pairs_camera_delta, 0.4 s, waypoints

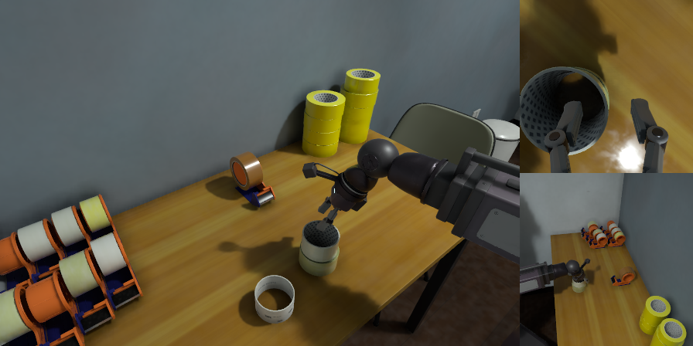R 141 101 703, -40 66 64, 20 -62 76, 42. Camera 609, -2 -80 -60

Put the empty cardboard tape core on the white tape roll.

position x=+0 y=-12 z=-9
